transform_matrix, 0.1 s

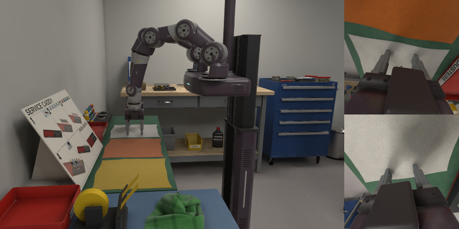R 415 -180 17, -1 0 -100, 100 -2 -1, 60. L 417 5 17, 0 0 -100, 100 -4 0, 61. Base. Camera 389 1393 431, -12 -97 -22, -99 12 1
right matrix: 0.018 1.000 -0.007 0.415 1.000 -0.018 0.000 -0.180 0.000 -0.007 -1.000 0.017; gripper: 0.060
left matrix: 0.040 0.999 0.002 0.417 0.999 -0.040 0.001 0.005 0.001 0.002 -1.000 0.017; gripper: 0.061
base: 0.000 0.000 0.000

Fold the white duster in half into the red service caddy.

right matrix: 0.018 1.000 -0.007 0.415 1.000 -0.018 0.000 -0.180 0.000 -0.007 -1.000 0.015
left matrix: 0.040 0.999 0.003 0.417 0.999 -0.040 0.000 0.005 0.000 0.003 -1.000 0.014
